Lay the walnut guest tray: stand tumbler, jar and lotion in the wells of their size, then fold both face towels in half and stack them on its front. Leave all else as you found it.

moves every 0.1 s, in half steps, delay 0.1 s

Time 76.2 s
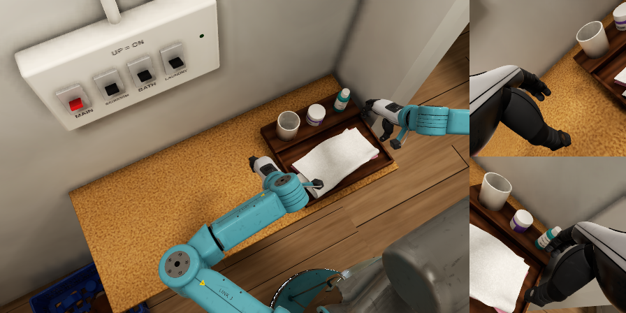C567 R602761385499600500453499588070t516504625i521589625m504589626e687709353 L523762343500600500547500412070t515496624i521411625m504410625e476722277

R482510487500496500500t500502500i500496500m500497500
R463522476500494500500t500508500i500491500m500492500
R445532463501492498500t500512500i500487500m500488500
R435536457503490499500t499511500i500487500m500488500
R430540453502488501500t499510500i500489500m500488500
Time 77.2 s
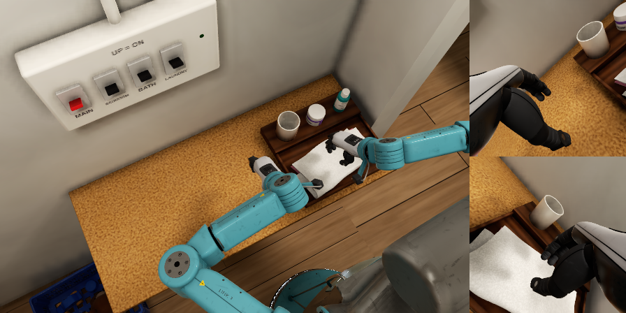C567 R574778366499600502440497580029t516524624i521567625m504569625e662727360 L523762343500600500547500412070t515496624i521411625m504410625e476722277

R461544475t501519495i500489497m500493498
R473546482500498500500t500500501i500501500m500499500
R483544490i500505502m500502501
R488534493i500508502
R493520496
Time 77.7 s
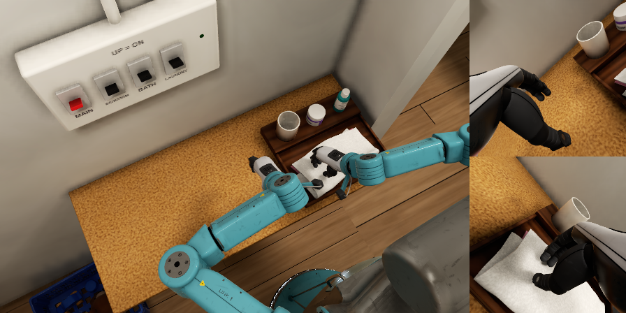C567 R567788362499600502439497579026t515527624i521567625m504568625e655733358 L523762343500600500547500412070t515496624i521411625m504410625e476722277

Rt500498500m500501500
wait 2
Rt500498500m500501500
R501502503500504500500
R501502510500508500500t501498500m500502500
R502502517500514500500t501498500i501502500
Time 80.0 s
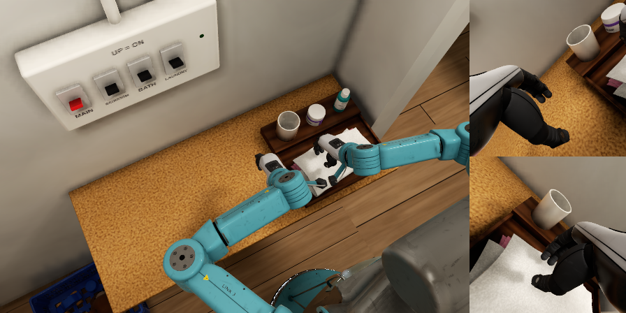C567 R569782370500600501454499589034t515523625i521572625m504572626e654732359 L527765347498600500539501408060t515491624i521417625m504416625e479723281

R563458532500468500500 L551536548501526505500t500498500i500502500m500501500
R563464532500468500500 L551538548501526505500t500502500i500498500
R557468529500470500500 L551538548500528504500e540504535
R544476521500476500500 L548538544500526504500e539502532
R530484515500484500500 L541536540500522504500
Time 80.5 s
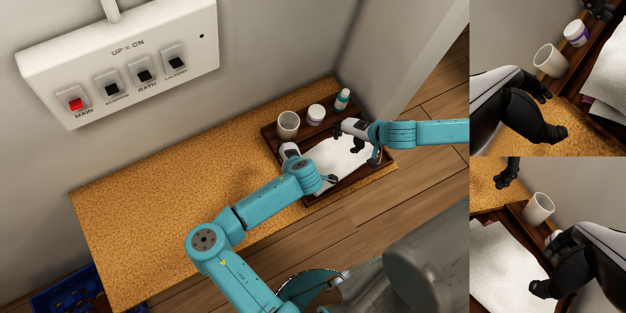C567 R585771378500600501431500573046t515516624i521577625m504577625e675719357 L540775360493600500516501401054t515487624i521419625m504418625e489725290

R516490509500492500500 L531536530501516503500
R505496503 L522538518502510501500
L515540511
L510542506
L507538504
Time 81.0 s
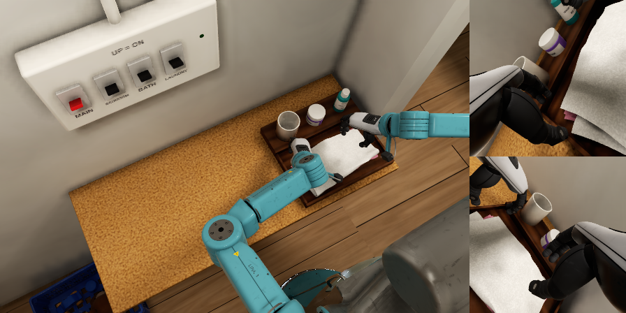C567 R589769380500600501426499567046t515516624i521577625m504577625e680715356 L548785367491600501504501400055t515488624i521418625m504418625e497729295

L504530500
L502516501
hold
hold
hold
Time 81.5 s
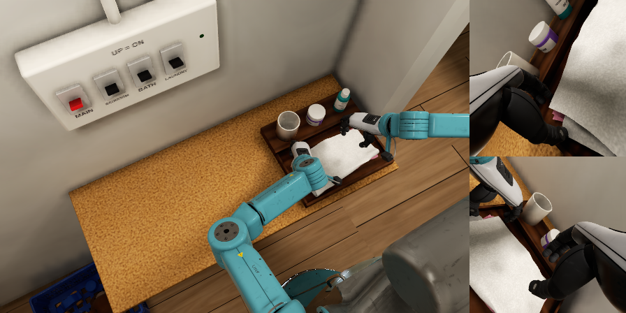C567 R589769380500600501426500567046t515516624i521577625m504577625e680715356 L549791368491600501504502400055t515488624i521418625m504418625e500732294

L500502500500502500500
L501506503
L501508503
L502508501
L502506501
L500506500
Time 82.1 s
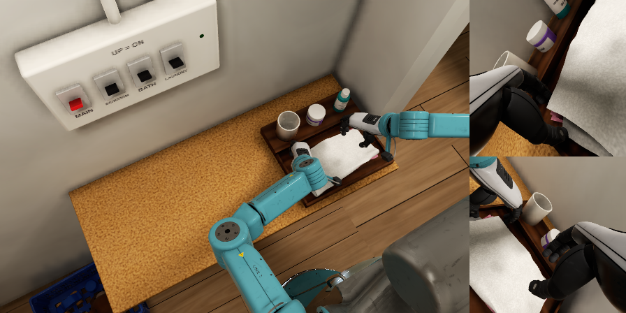C567 R589769379500600501426500567046t515516624i521577625m504577625e680715356 L549792368491600501503502400055t515489624i521418625m504418625e500732294

hold
Lt501499500
hold
L499504502
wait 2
Lt501497500i500503500m500503500
L499504502502502501500t501495500i500505500m500505500
L498504503502506504500i500505500m500505500
L497504505501508505500i500505500m500505500
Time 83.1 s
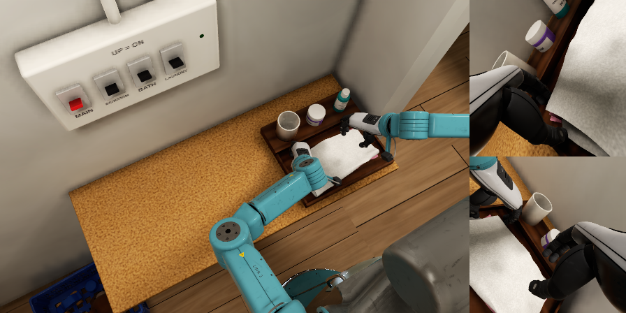C567 R589769379500600501426500567046t515516624i521577625m504577625e680715356 L549793368490600501501502400052t514489624i521422625m504421625e500732294

L496504507500508504500t501491500i500504500m500502500
L496504507501508503500t501474496i500514497m500507498
L494504506502506504500t503459489i499523494m500511497
L495504504t504460487i499523493m500513496
Lt502479493i500513496m500510498
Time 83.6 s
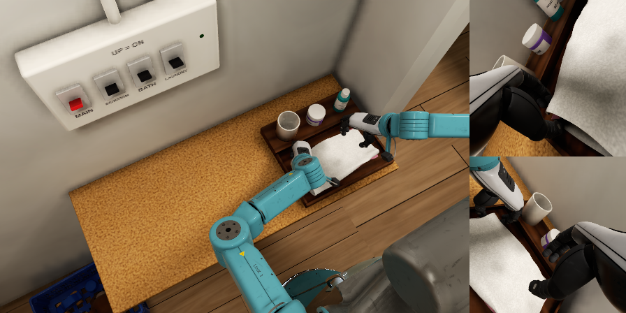C567 R589769379500600501426500567046t515516624i521577625m504577625e680715356 L549793369487599502495502400019t516468621i521438623m504430623e500731295

Lt500495499i500506499m500506500
Lt499502502i500503501m500502502
Lt499507504i500500502m500499503
Lt498513505i500496503m500497503
Li500497502m500499502
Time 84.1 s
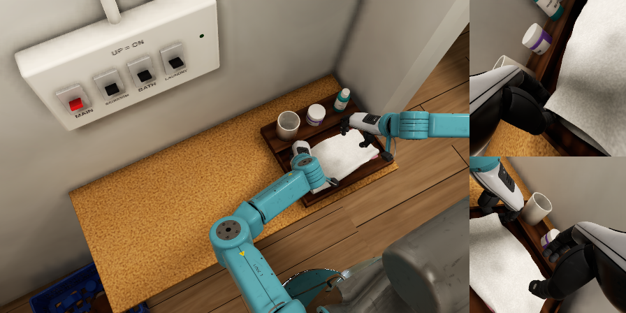C567 R589769380500600501426500567046t515516624i521577625m504577625e680715356 L549793370487599503495502400005t516460621i521442624m504439624e500731295

Lt499508503m500501501
Lt500504501i500501500m500502500
hold
L497502498m500501500
L493498496i500501500
L491496495
L490494497
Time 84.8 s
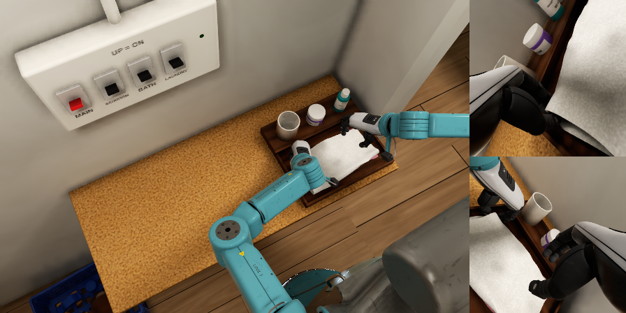C567 R589769380500600501426500567046t515516624i521577625m504577625e680715356 L548793369487599503495502400011t516466623i521440625m504440625e500731295

L494496499
hold
L500498500
hold
hold
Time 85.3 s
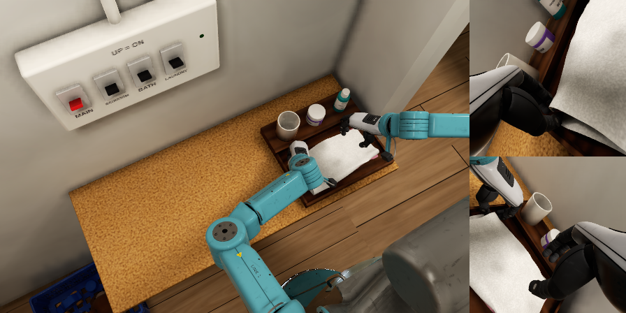C567 R589769380500600501426500567046t515516624i521577625m504577625e680715356 L547792369487599503495502400013t515468624i521441625m504440626e498731294

hold
Lt500503501i501496500m500497500
Lt500510501i501489500m500489500
Lt500514500i500484500m500484500
Lt500512500i500486500m500487500
hold
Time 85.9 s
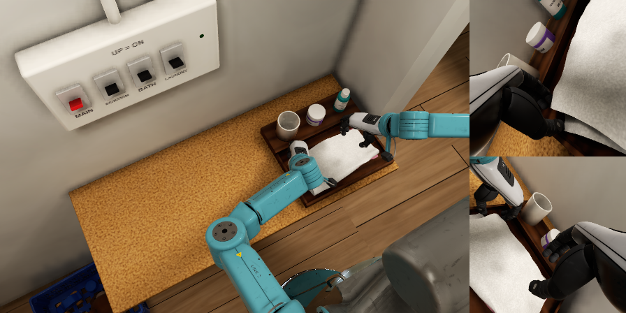C567 R589769380500600501426500567046t515516624i521577625m504577625e680715356 L547792369487599503495502400036t515479624i521428625m504427626e498731294

Li500497500
hold
Lt499502500
hold
hold
L498498499t499502500
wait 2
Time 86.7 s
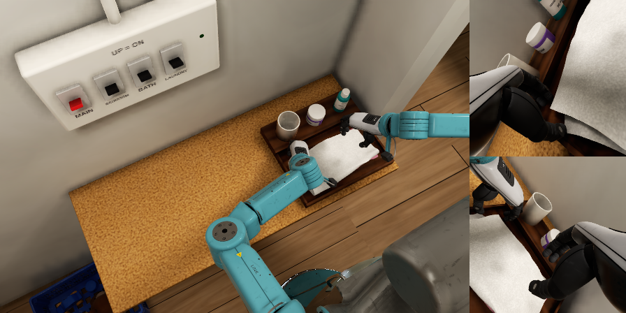C567 R589769380500600501426500567046t515516624i521577625m504577625e680715356 L547791369487599503495502400045t516483624i521423625m504423626e498731294

L500498500
Lt498503500
L500498500
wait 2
L498494499t498504500i500498500m500498500
L500488500502502501500t498506500i500497500m500497500
L507492500502510504500
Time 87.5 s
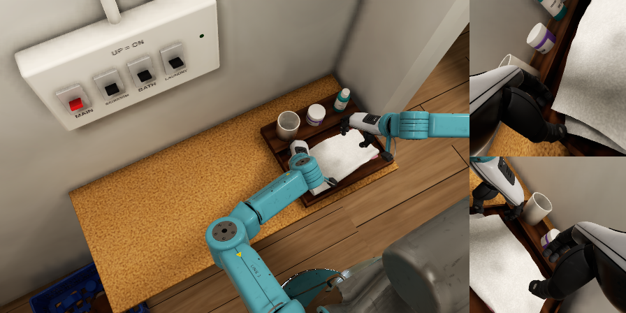C567 R589769380500600501426500567046t515516624i521577625m504577625e680715356 L547791369487599503495502400047t516484624i521422625m504423626e498730294

L514500499501516505500
L514506499500512504500t500499500
L507508500t501498500
hold
L500502500
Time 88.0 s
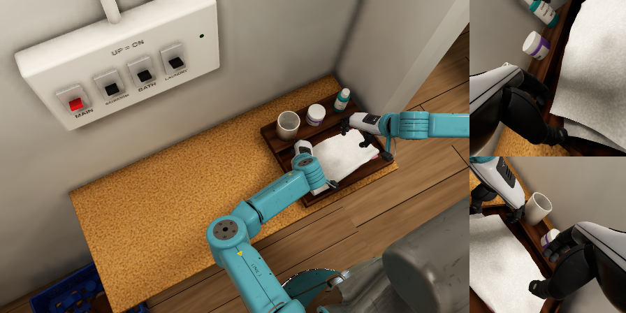C567 R589769380500600501426500567046t515516624i521577625m504577625e680715356 L549791369484599505487503401053t514488624i521420625m504420626e499730295

hold
hold
L500504500
L502508501
L503510499
hold
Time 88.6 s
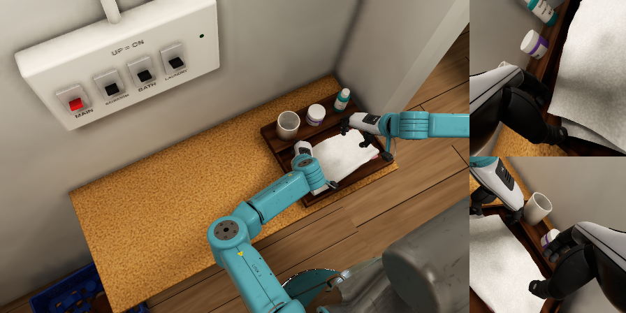C567 R589769379500600501426500567046t515516624i521577625m504577625e680715356 L549792369484599505487503401052t515488624i521420625m504420626e499731295

L500504500
L499504502t501499500
L499506502
hold
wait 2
L498504503t502498500
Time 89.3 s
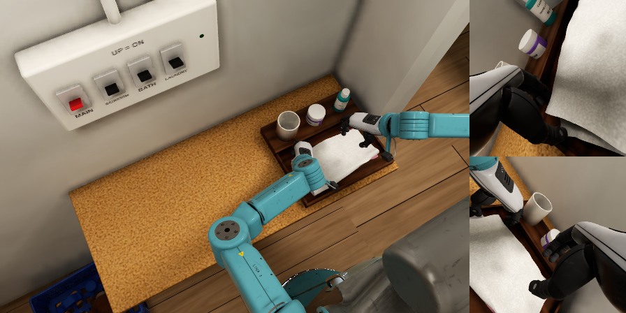C567 R589769379500600501426500567046t515516624i521577625m504577625e680715356 L549793369484599505487503401053t514488624i521420625m504420626e500731295

L497504510
L495502513t502497500
L493502517
L494502515t501495500
Lm500497500
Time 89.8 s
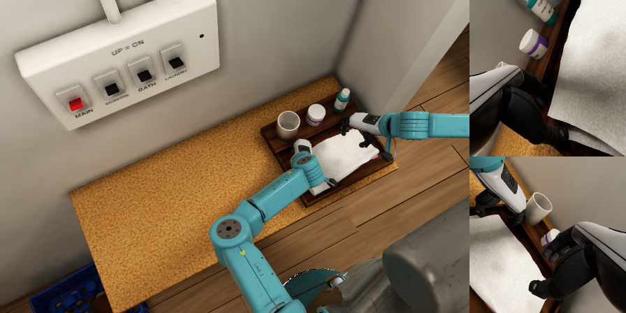C567 R589769379500600501426499567046t515516624i521577625m504577625e680715356 L549793371484599505487503401051t516488624i521420625m505424625e500731295

Lt500495500m499494500
Lm499492501
Lm499491501
Li500508500m499507501
Li501509502m499510502
Li501509502
Li500510501
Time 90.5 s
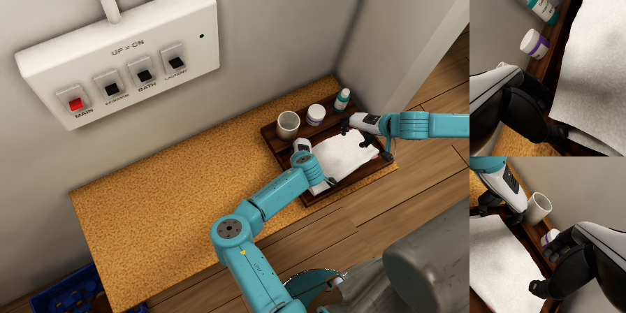C567 R589769380500600501426500567046t515516624i521577625m504577625e680715356 L548793372484599505487503401042t516487625i522427627m504432626e501731296

Li499513499
Li499515498
Li499516496
Li499513496
Li500502499
